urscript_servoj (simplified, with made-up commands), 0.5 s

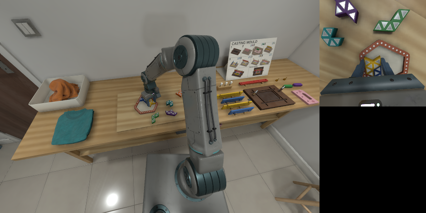R joints -11 34 19 105 -16 43 -3, 510 214 37, 0 -1 -100, -67 75 0, 47. Torso joints 427. Camera -1 151 652, 61 1 -79, 1 -100 0
servoj([-0.1978, 0.5977, 0.3250, 1.8370, -0.2733, 0.7586, -0.0576])
rq_move(147)
set_torso([0.427])

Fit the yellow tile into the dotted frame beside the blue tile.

servoj([-0.1972, 0.5978, 0.3251, 1.8402, -0.2730, 0.7540, -0.0578])
rq_move(112)
